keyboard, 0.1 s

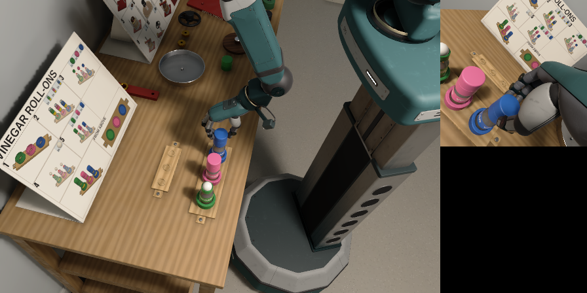R 70 859 599, -1 100 -4, -100 0 5, 31, tips 15 22 124, 24 69 126, 6 68 125. Base. Camera 987, 7 84 54, 100 -8 0

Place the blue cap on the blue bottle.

> f4 x15
